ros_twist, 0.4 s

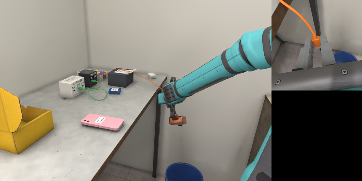R 317 -492 815, 11 -83 -55, -98 -19 8, 15. Base. Camera 321 484 1248, 16 -92 -36, -99 -17 1

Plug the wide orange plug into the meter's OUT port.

twist: {linear: {x: 0.022, y: 0.035, z: 0.109}, angular: {x: 0.46, y: -0.05, z: -0.43}}
gripper: {position: 0.000}
cmd_vel: {linear: {x: 0.000, y: 0.000}, angular: {z: 0.000}}
